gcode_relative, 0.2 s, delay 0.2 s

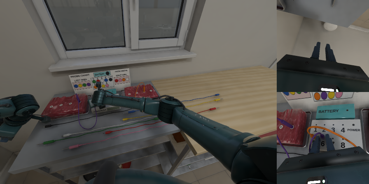R 618 100 61, 67 18 -72, 26 -97 0, 20. L 451 451 109, -1 71 -70, -100 0 1, 19. Base. Head -14 39. Camera 112 -21 515, 75 -19 -63, -25 -97 0

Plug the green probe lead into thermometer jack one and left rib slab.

T1 G91 G1 X-4.2 Y-1.1 Z5.1 A0.0 B0.0 C0.0 S26.1
